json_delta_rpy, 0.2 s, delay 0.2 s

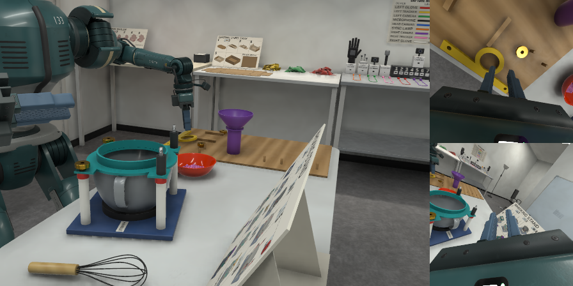R 569 -218 307, 24 97 -1, 69 -16 71, 20. L 175 502 72, 12 4 -99, 76 -65 7, 26. Base. Camera 1096 -540 439, -58 76 -29, 79 62 4

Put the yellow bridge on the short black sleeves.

{"left": {"position": {"x": 1.9, "y": 0.1, "z": -13.3}}}
